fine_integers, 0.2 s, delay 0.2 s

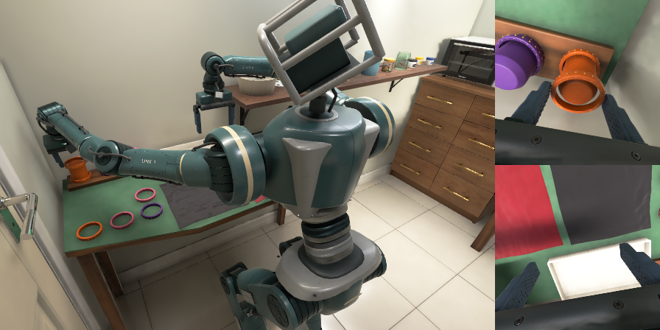R 392 104 965, 0 0 -100, 0 100 0, 110. L 603 567 839, 29 -1 -96, -1 100 -1, 70. Base. Camera -411 441 1374, 72 -42 -55, -49 -87 2
39173,10432,96498,-1,-31412,-2,11000,60315,56651,83877,-234,28508,-117,7041,0,0,0

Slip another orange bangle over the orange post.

39173,10431,96501,-2,-31412,-1,11000,60300,56656,81482,-254,28484,-107,6683,-4,10,0
